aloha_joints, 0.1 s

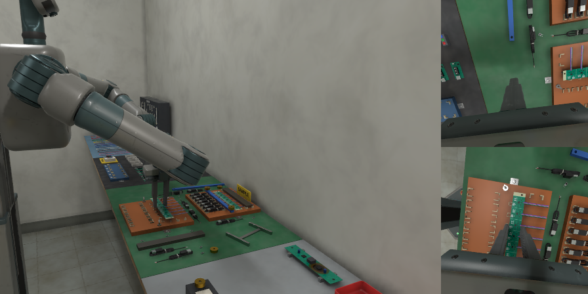R joints 58 15 -90 109 -122 82 1, 435 64 42, -1 17 -99, 100 5 0, 30. L joints 74 60 -105 125 -115 72 72, 438 310 75, 0 0 -100, 3 -100 0, 0. Torso joints 815. Base. Camera 153 -1203 565, 38 90 -22, 92 -39 1
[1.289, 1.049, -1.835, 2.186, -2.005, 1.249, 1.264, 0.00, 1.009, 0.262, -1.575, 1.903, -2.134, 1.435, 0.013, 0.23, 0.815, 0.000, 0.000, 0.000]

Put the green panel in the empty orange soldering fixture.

[1.289, 1.048, -1.835, 2.186, -2.004, 1.250, 1.261, 0.00, 1.003, 0.261, -1.578, 1.899, -2.140, 1.431, 0.015, 0.00, 0.815, 0.000, 0.000, 0.000]
